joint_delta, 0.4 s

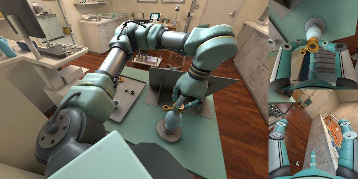R joints -2 126 -82 117 36 103 46, 295 -501 234, 90 43 -7, 42 -83 37, 142, tips 0 -82 147, 71 41 147, -71 41 147. L joints 108 36 -89 119 -110 119 -11, 393 147 217, -3 5 -100, 58 -81 -6, 40, tips 0 25 145, 25 -15 146, -25 -16 146. Torso joints 305. Base. Head 50 42. Camera 78 62 547, 48 57 -67, 77 -64 0

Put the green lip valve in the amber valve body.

L500500499499499500499509t500508501i502499500m498499500 E500500
